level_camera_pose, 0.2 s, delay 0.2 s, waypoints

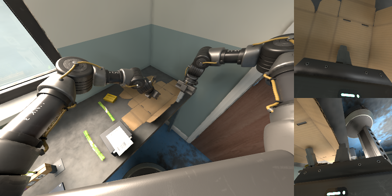R 202 493 407, -35 87 -35, 70 0 -71, 0. L 68 536 490, 41 81 41, 70 1 -72, 0. Base. Head -9 49. Camera 554, 0 76 65, 100 0 0
R551623352465587465570500429000 L517634372541581541570501428000 B500500500 E500500

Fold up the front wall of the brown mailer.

R542622361473593474569500428000 L517637372541582540569500428000 E496500
